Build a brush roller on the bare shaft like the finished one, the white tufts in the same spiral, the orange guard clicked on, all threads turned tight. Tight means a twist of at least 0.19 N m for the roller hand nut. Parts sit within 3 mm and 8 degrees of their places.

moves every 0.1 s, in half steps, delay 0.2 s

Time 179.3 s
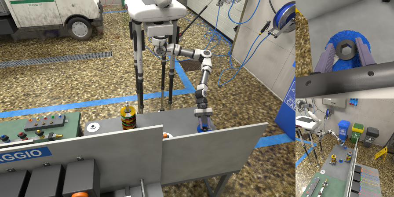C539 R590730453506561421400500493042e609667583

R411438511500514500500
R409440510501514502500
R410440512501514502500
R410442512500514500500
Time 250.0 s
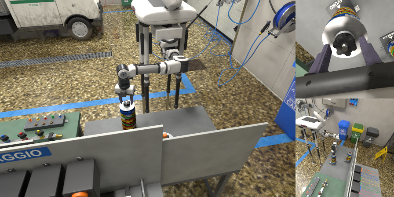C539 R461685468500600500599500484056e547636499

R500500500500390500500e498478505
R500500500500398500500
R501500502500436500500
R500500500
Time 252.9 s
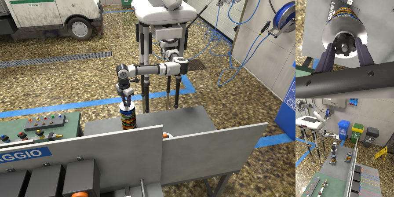C539 R461685468500600500570500428040e546638498

R500500500501602502500e499508498
R500500500501604502500
R500500500503604501500
R500500500503602501500e499510498
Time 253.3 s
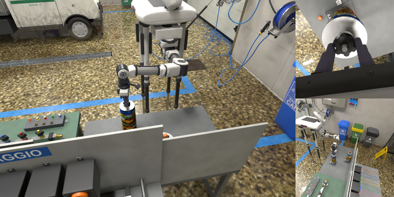C539 R461685468500600499492499400040e546641498

R500500500503602501500
R500500500503602501500
R500500500503600501500e497506499
R500500500503582501500
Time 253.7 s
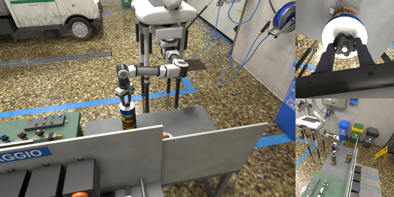C539 R461685468500600499425500434040e546643497

R500500500502562499500
R500500500502550499500
R500500500502548499500
R500500500502550499500e497502499
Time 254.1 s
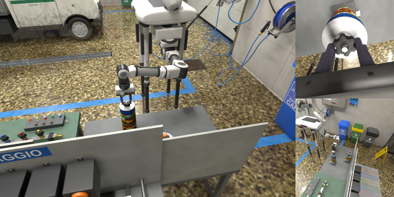C539 R462685468500600500402500480040e546645497

R500500500502550499500
R500500500500550500500
R500500500500496500500
hold
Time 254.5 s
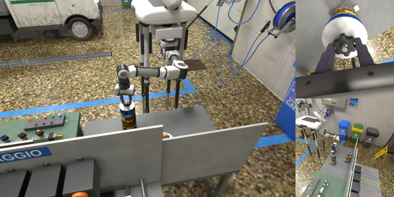C539 R462685468500600500402500520040e546646497

hold
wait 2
R500500500500504500500
R500500500500510500500
R500500500500514500500e500496500
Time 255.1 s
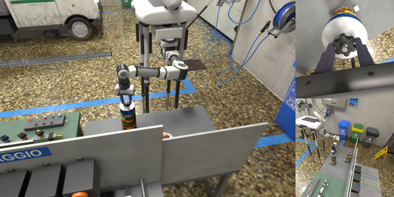C539 R462685468500600500401500515040e546647497

R500500500500514500500
R500500500500512500500
R500500500500508500500
R500500500500506500500
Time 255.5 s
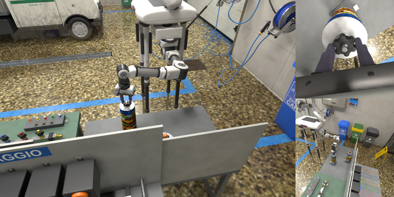C539 R462685468500600500402500522040e546646497

R500500500500506500500
R500500500500508500500
hold
R500500500500506500500
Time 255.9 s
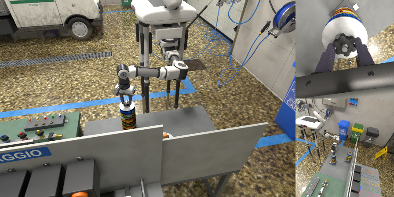C539 R462685468500600500403500525040e546646497

R500500500500506500500
R500500500500508500500
R500500500500508500500
R500500500500506500500
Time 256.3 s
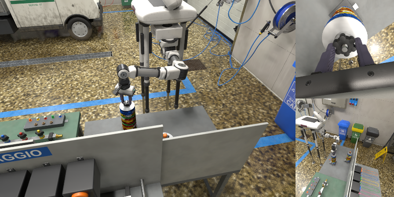C539 R462685468500600500404500528040e546646497

R500500500500506500500
R500500500500508500500
hold
R500500500500506500500
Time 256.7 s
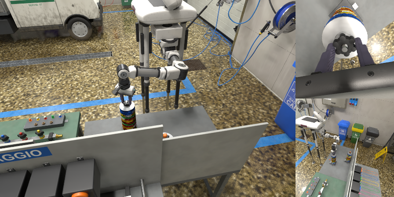C539 R462685468499600500405500532040e546647497

R500500500500508500500
hold
R500500500500506500500
R500500500500510500500
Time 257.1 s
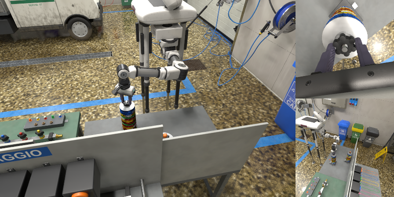C539 R462685468499600500406500535040e546647497

R500500500500514500500
R500500500500500500500
hold
hold
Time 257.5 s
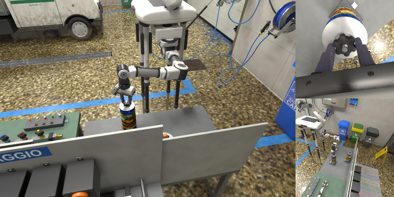C539 R462685468499600500408500538040e546647497

hold
hold
R500500500500498500516e503492501
R502500504e504478503
R506496517497500499500e516472505
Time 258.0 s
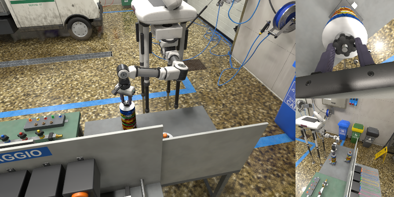C539 R462685468499600500407500538040e546647497

R514492538496500500500e530478507
R527496567494500501500e549490509
R530506574488498504500e559502511
R525536568485498505500e556516510
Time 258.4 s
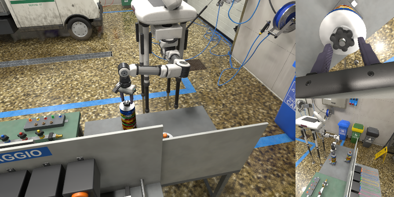C539 R463685473499600497407500538056e549643497

R520562562484500508500e552526510
R516578555484500508500e542536508
R511586544483500506500e530540505
R504594534483500506500e520540504
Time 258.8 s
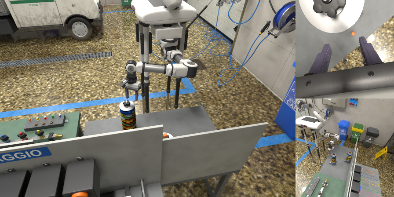C539 R468692486495599487407500537056e561645500

R501596529486500507500e513544503
R499594525486500507500
R496596524485500505500
R494598523487500504500
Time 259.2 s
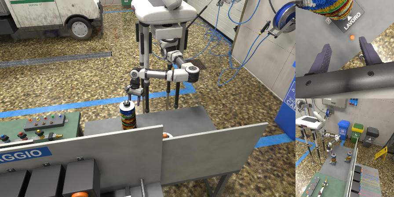C539 R470714494490596474407500537056e566654501

R494596519489500505500
R492590511489500505500
R493580504491500504500
R493560499495500503500
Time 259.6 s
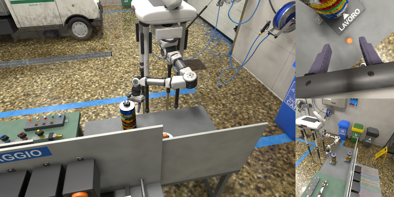C539 R468735499486592465407500537056e565666501

R496540497
R499520498
hold
hold
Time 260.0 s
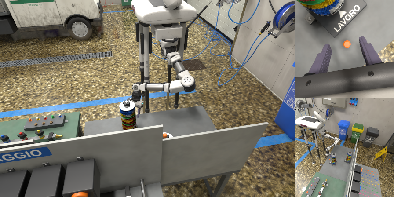C539 R467746499485591461407500537056e563674502

hold
R500500500
R500504500498500501482
R498526501
R499548503
R499556503
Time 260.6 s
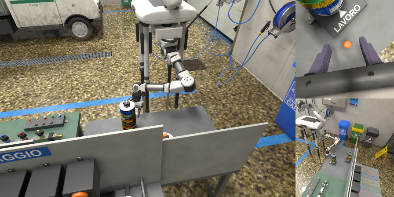C539 R467747498484591461407500537056e563674502

R501550502
R500536500
R500524500
hold
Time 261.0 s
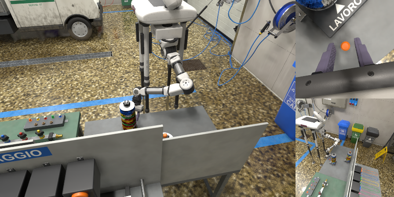C539 R467758499484591461407500537038e562680503

hold
hold
R500500500500502500462
hold
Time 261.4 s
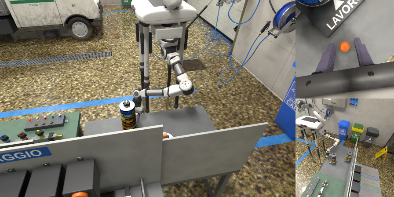C539 R467761499484591461407500537038e561682503

hold
hold
hold
hold
